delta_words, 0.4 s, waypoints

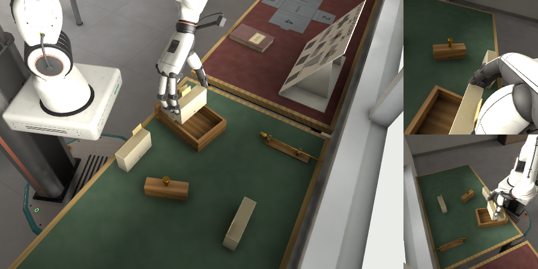R 4 661 674, 31 94 -15, -67 10 -73, 118, tips 21 -1 177, 33 137 178, 9 138 178, -14 60 80, -31 59 73. Base. Camera 1567, 5 79 61, 100 -7 0

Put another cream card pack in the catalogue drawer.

R left 14 away 15 tipaway 1 cw 1 close 14t502526502i499485502m500488500r500501499l501499500 B500500500
